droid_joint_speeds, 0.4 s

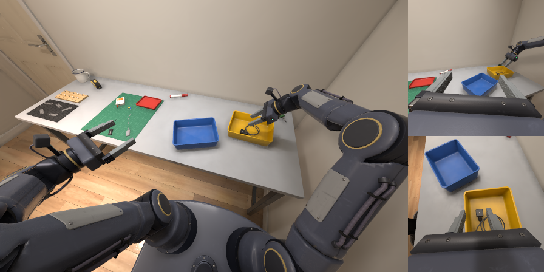R joints -12 40 -12 73 28 66 85, 577 -71 140, 6 62 -79, 100 -8 1, 48. L joints 41 -26 -41 129 60 90 52, 238 365 283, 92 -38 -7, -38 -92 -2, 110. Torso joints 417. Camera 44 22 624, 59 18 -78, 29 -96 0

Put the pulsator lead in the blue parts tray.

[-0.15, 0.17, -0.10, -0.23, -0.22, 0.11, 0.19, 0.56, 0.00, 0.00, 0.00, 0.00, 0.00, 0.00, 0.00, 0.00, 0.000]
